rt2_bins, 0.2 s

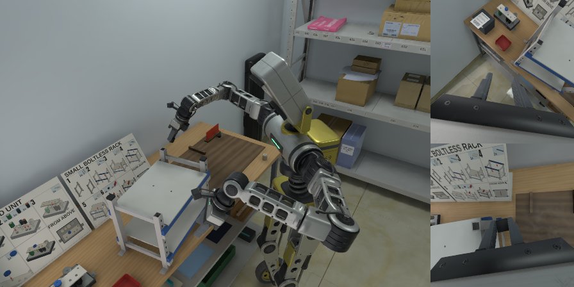R 488 -358 1125, 45 -19 -87, -59 -80 -13, 25. L 490 281 1183, 51 -18 -84, -34 -94 0, 43. Base. Camera 595 955 1943, -20 -81 -55, -97 26 -3

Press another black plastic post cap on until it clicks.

0 135 158 146 122 131 124 255 128 128 128 128 128 128 156 128 128 128
